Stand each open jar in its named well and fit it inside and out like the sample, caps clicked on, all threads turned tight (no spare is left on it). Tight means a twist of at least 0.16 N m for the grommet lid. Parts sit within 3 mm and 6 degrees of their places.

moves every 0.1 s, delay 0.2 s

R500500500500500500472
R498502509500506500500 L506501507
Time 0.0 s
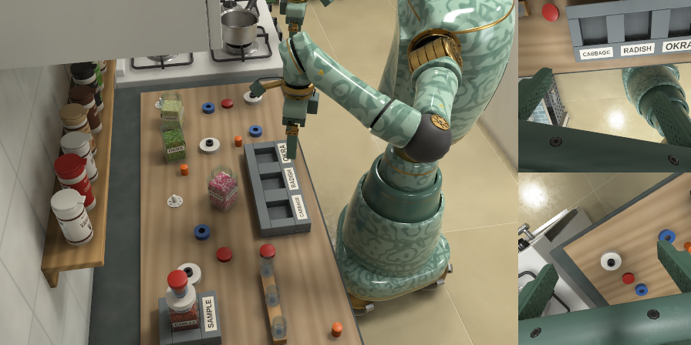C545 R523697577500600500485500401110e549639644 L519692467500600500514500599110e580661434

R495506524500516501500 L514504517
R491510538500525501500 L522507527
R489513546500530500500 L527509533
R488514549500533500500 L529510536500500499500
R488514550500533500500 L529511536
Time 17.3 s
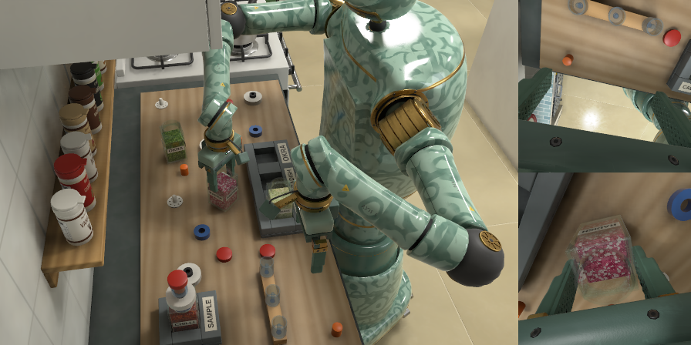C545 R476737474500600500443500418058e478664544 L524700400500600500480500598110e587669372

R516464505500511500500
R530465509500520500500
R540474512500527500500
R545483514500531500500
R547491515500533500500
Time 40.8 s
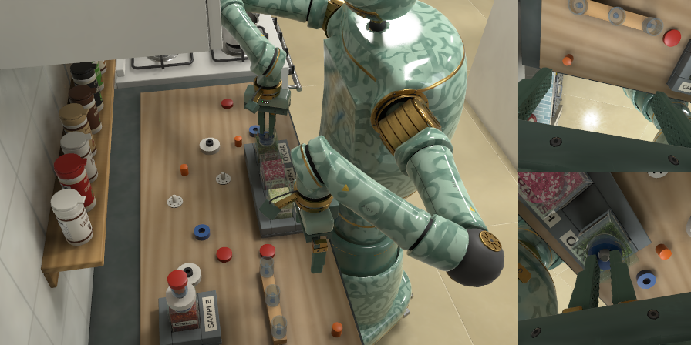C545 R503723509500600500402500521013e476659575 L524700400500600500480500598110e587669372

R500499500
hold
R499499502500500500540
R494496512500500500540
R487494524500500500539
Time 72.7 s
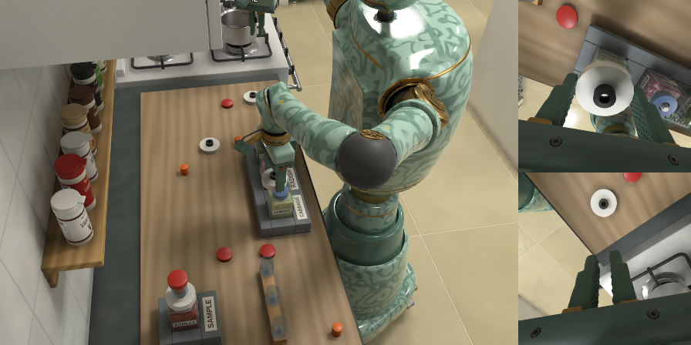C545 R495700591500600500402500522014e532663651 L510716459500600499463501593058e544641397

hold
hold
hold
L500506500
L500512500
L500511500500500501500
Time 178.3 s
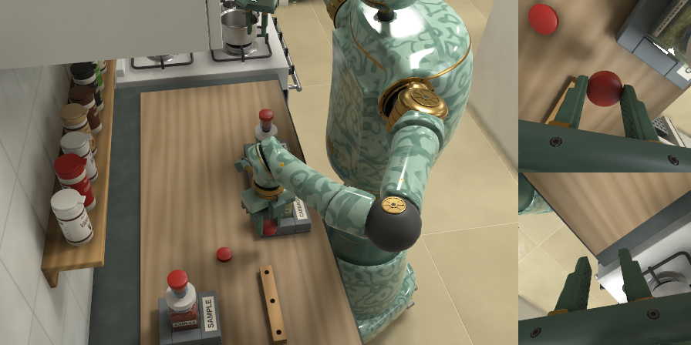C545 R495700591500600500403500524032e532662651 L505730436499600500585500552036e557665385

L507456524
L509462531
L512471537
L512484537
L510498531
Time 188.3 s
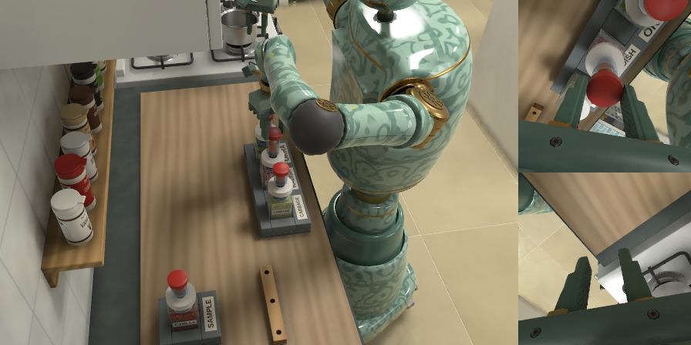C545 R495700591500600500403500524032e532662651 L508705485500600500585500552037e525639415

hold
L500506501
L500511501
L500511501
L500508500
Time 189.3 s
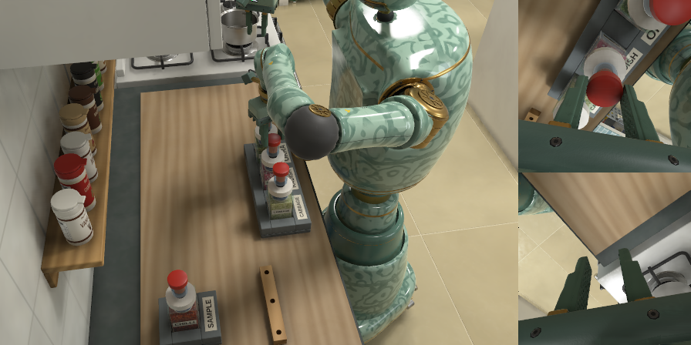C545 R495700591500600500403500524032e532662651 L508710485500600500585500552037e523643415

hold
L501503500
L501506500
L501509500
L501511499
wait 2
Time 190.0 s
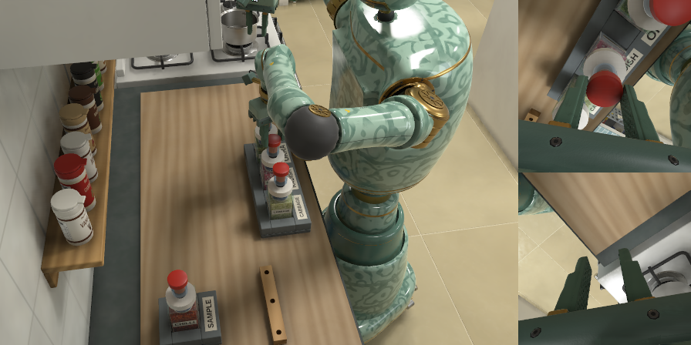C545 R495700591500600500403500524032e532662651 L508711486499600500585500552037e523643415

L501506500
L501503500
hold
hold
L500500500500500500500
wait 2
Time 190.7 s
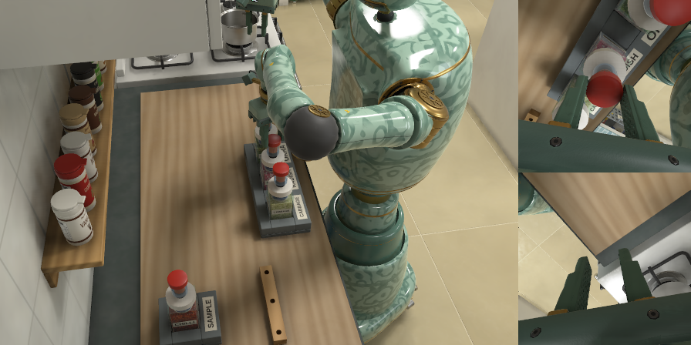C545 R495700591500600500403500524032e532663651 L508711486500600500585500552037e523643415

hold
L501500500500500500515
hold
hold
hold
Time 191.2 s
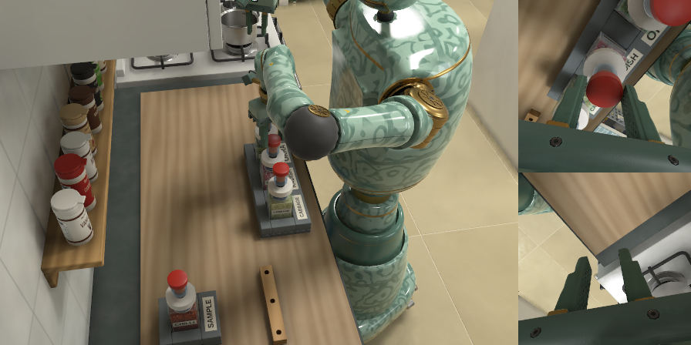C545 R495700591500600500403500524032e532662651 L508711486500600500585500552052e523643415

L500498500
L500488498
L501476495
L502476479
L504485461
L506492449
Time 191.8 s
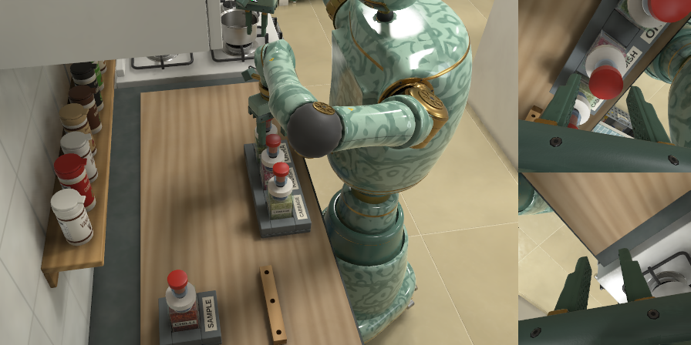C545 R495700591500600500403500524032e532662651 L508706485500600500585500552052e525640414

L508495446
L511497447
L513498448
L515499449
L517499449499500499500
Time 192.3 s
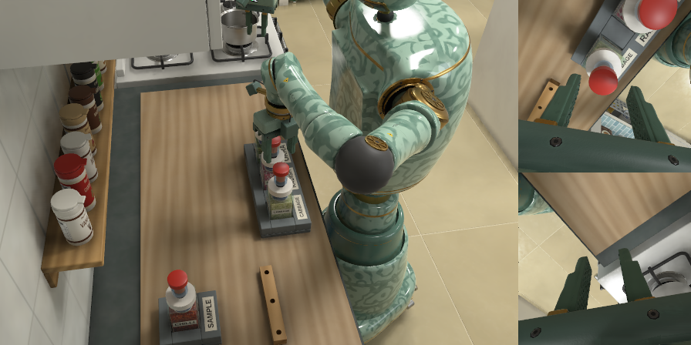C545 R495700591500600500403500524032e532663651 L512700460499600501585500552052e546644395

L519500450
L521500451
L520500458
L517500467
L511501480
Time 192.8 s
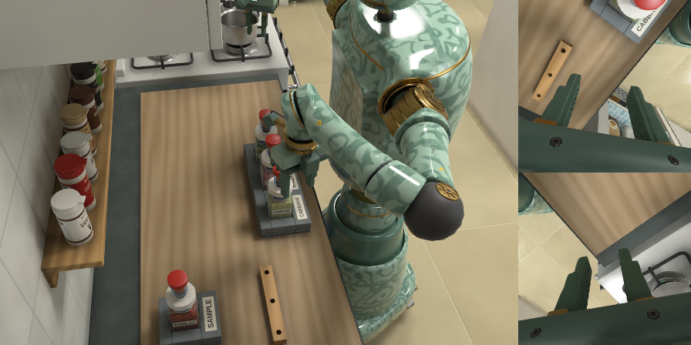C545 R495700591500600500403500524032e532663651 L521700433500600501585500552052e573657383

hold
hold
hold
hold
hold
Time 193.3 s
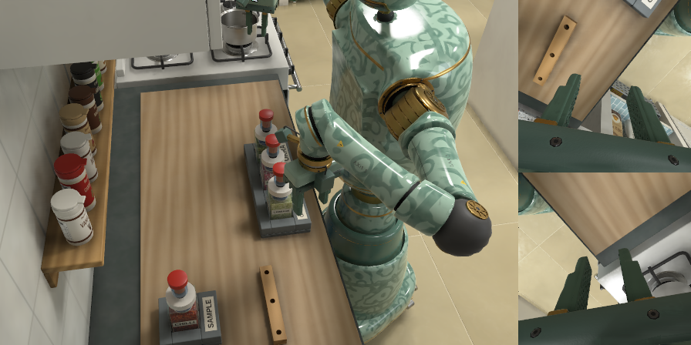C545 R495700591500600500403500524032e532662651 L526700424500600500585500552052e583663381

hold
L500499500
hold
hold
hold
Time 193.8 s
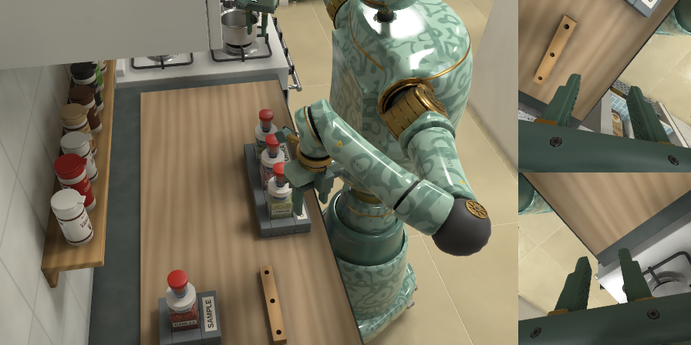C545 R495700591500600500403500524032e532662651 L526700424500600500585500552052e583663381

hold
hold
hold
hold
hold
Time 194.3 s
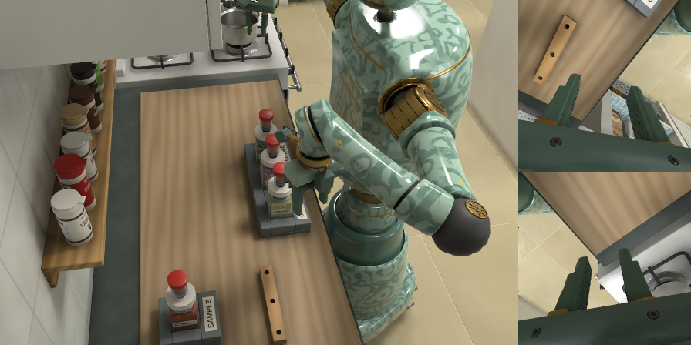C545 R495700591500600500403500524032e532662651 L526700424500600500585500552052e583662381

done
